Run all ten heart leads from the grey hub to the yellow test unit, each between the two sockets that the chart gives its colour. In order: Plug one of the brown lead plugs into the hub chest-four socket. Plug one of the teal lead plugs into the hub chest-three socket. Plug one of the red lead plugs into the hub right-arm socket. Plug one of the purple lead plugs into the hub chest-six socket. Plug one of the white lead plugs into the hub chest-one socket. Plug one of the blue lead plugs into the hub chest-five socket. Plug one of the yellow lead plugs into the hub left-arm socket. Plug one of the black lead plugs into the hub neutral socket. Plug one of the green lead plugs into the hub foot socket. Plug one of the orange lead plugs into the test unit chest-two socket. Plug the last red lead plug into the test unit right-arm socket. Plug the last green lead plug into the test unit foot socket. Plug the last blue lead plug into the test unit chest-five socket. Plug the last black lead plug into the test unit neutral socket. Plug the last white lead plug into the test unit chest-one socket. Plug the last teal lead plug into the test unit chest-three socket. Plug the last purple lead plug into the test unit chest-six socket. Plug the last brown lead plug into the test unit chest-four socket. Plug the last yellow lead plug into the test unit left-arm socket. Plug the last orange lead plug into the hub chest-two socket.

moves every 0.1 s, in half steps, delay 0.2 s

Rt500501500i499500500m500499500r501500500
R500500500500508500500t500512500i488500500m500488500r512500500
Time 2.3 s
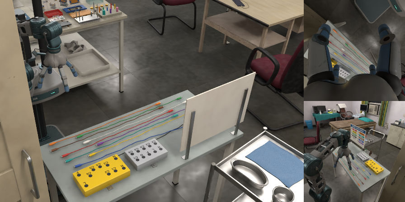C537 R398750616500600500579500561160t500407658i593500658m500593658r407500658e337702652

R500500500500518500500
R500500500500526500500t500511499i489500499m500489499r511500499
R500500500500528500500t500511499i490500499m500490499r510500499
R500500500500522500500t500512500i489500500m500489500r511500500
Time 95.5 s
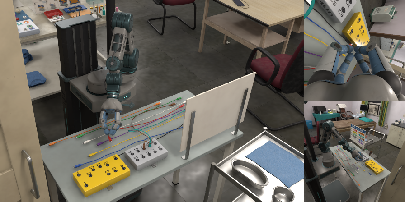C537 R466792571500565424427448456010t500484657i513500656m500514656r485500656e473695667

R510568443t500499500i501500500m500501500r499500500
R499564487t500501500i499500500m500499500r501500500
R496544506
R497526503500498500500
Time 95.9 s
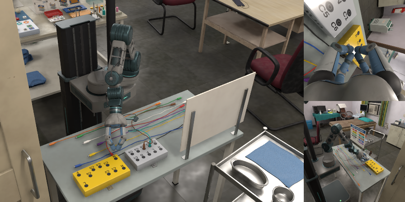C537 R472803556506564424434446449010t500484656i513500656m500513656r486500656e473701647

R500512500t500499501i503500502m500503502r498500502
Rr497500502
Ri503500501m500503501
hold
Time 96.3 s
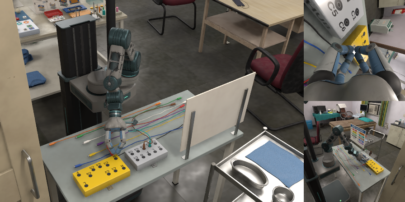C537 R472808557507564424434446448010t500485657i514500657m500514657r486500657e471704643

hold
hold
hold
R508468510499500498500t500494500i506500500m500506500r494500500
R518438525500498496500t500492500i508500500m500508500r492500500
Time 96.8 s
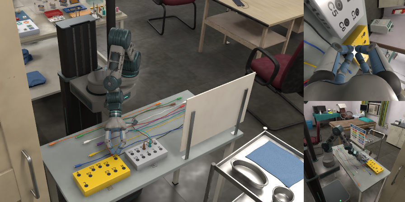C537 R472808557507564424434446448013t500484657i516500657m500516657r484500657e471704643

R541426555502494489500t500493500
R563434581504490483500
R575450593506478487500
R576466597509464495500
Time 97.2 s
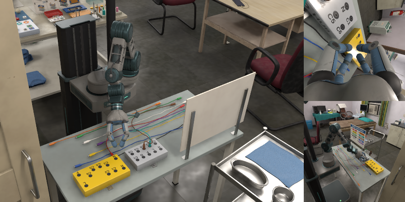C537 R476798562511564424433448447026t500477657i522500657m500523657r478500658e473698653

R571480590509452501500
R566488582508446505500e483496551
R561492575507444506500e481500533
R556494573505442507500e489498517
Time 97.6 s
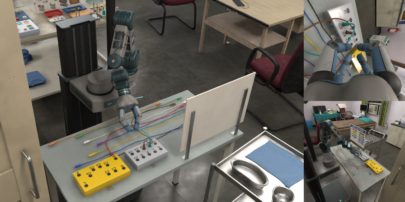C537 R492790582530567432445454430029t500476657i524500657m500524657r476500658e474693672

R554498569502442506500e501498502
R555502565502442506500e502500493
R552502563502442506500
R552502563501440504500
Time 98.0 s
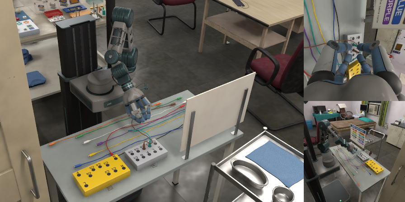C537 R505789598551571451479455413029t500476657i524500657m500524658r476500658e472692677

R552506562501440502500
R552506562500442500500
R552508562499442498500
R552508562497442499500
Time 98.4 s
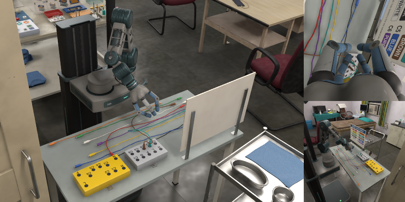C537 R516789611564573475517455412029t500476657i524500657m500524658r476500658e472693675

R552510562497442497500e515510462
R552512563498444494500e522510457
R554514563500444494500e524512452
R555516565499444492500
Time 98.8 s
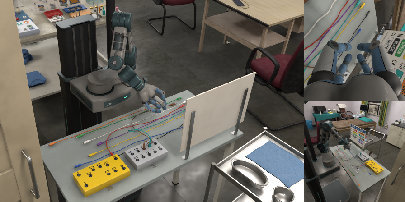C537 R527791625569572502551453428029t500476657i524500657m500524658r476500658e473695669

R559518569498444490500
R562524572498444490500
R567530579500446489500
R567538579503452490500
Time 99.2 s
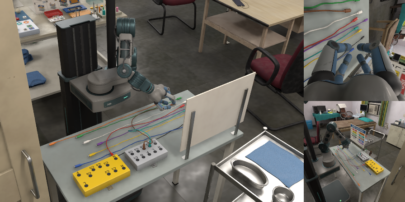C537 R539794639567569529572449454029t500476657i524500657m500524658r476500658e478699659

R555542565505468496500
R535542542504486500500
R517528521
hold
